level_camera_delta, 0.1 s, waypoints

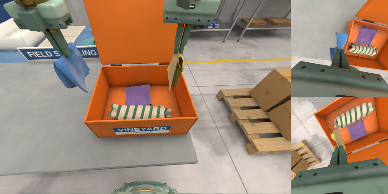R 99 177 322, 0 100 0, -99 0 17, 3. L -244 187 320, 1 100 0, 100 -1 0, 3. Base. Head 0 52. Camera 467, 0 78 62, 100 0 0

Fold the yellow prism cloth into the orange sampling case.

R505515510500499500499 L500500499500500501502 B500500500 E502500
